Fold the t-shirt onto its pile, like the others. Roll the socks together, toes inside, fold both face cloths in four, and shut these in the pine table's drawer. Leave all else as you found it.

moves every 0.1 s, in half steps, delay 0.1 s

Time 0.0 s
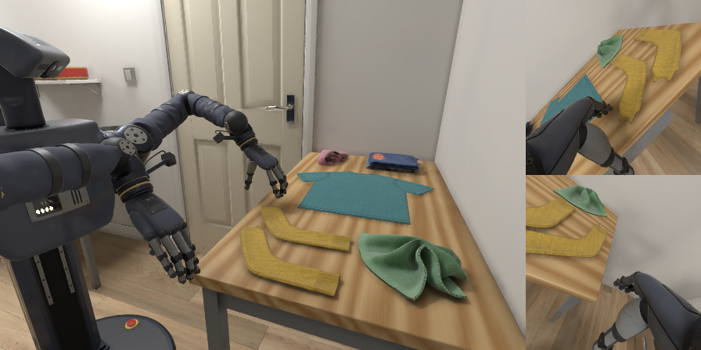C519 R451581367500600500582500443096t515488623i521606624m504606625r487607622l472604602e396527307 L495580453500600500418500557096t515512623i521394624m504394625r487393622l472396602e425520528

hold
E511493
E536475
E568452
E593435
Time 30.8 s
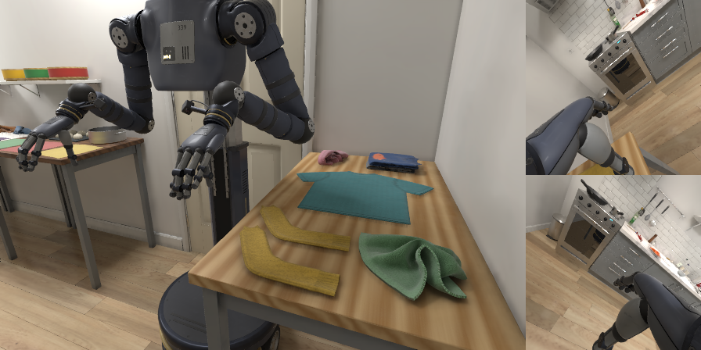C519 R354553435494599484463483409096t515488623i521606624m504606625r487607622l472604602e375539541 L462553391493599484537517591096t515512623i521394624m504394625r487393622l472396602e525538474

B500500574
B500500576
B500500578
B500500581
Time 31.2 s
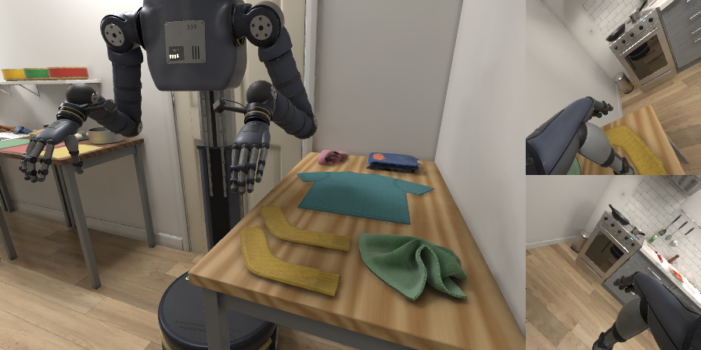C519 R373553416497599483484483403096t515488623i521606624m504606625r487607622l472604602e369540523 L489553397497599483516517597096t515512623i521394624m504394625r487393622l472396602e530538492

B500500583
B500500584
B500500584
R500500500 B500500585
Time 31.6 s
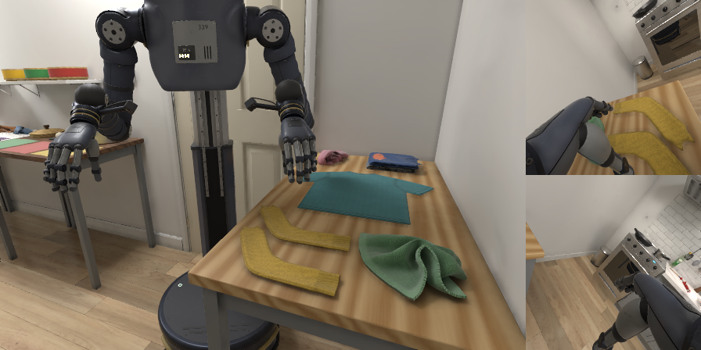C519 R398553400502599483509483402096t515488623i521606624m504606625r487607622l472604602e367540503 L515553411501599483491517598096t515512623i521394624m504394625r487393622l472396602e531538514

B500500585
B500500585
B500500585
B500500584
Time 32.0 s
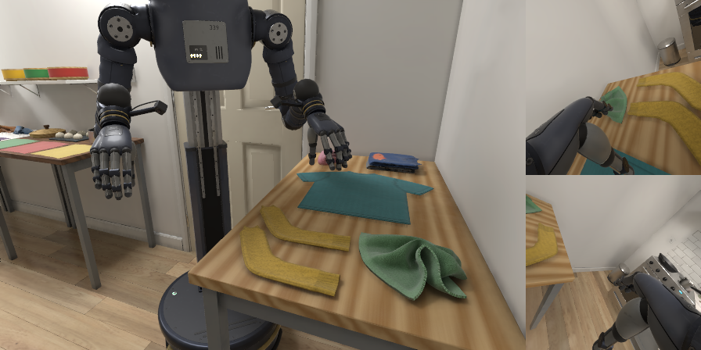C519 R427553391506599484534483408096t515488623i521606624m504606625r487607622l472604602e371540483 L537553432506599484466517592096t515512623i521394624m504394625r487393622l472396602e526538535

B500500582
B500500580
B500500578
B500500576
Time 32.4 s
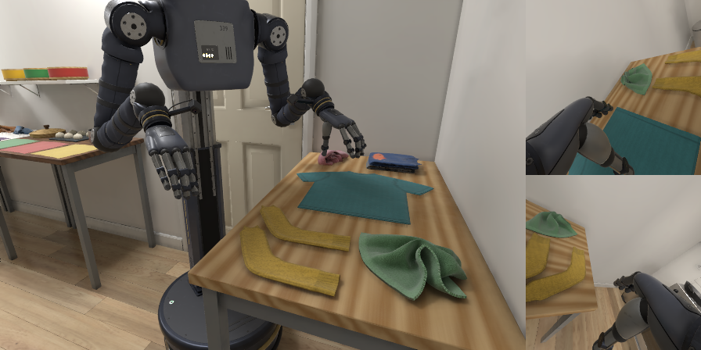C519 R457553390510599486556483419096t515488623i521606624m504606625r487607622l472604602e379540465 L553553457510599486444517581096t515512623i521394624m504394625r487393622l472396602e517538554

B500500573
B500500570
B500500567
B500500563
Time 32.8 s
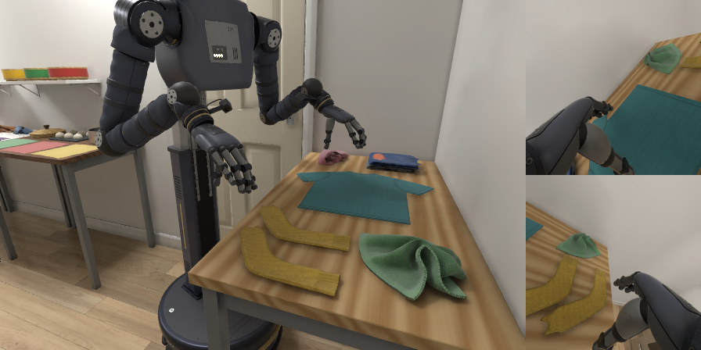C519 R482553395513599488573483434096t515488623i521606624m504606625r487607622l472604602e390540450 L561553482513599488427517566096t515512623i521394624m504394625r487393622l472396602e504538569

R498500500 B500500559
B500500555
L498498499 B500500551
B500500546
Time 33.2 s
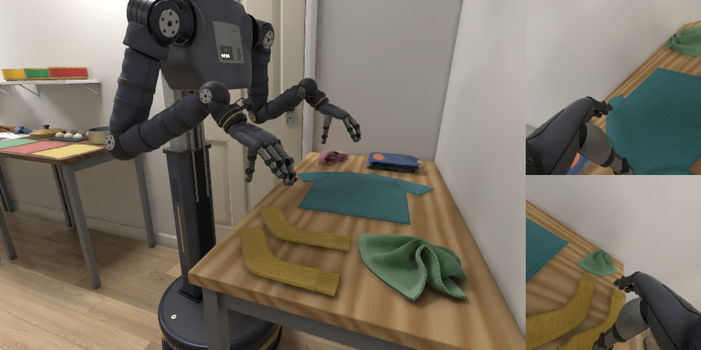C519 R501553403514599491583483448096t515488623i521606624m504606625r487607622l472604602e401539441 L564553503514599491417517552096t515512623i521394624m504394625r487393622l472396602e491538579

B500500541
L501500498 B500500537
B500500532
B500500526
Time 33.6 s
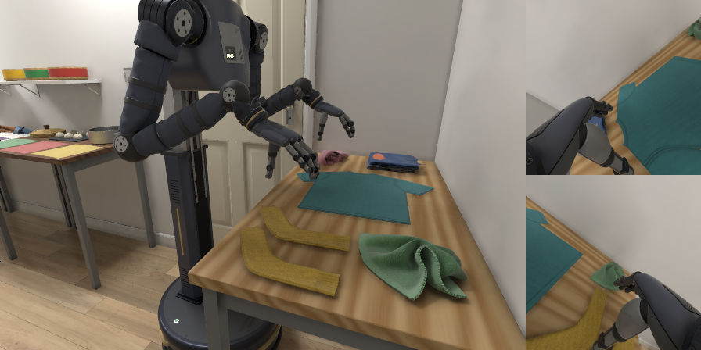C519 R514553411515599493589483458096t515488623i521606624m504606625r487607622l472604602e410539436 L563553517516598492411517542096t515512623i521394624m504394625r487393622l472396602e482538584

R498500499 B500500520
B500500515
L499500497 B500500510
hold
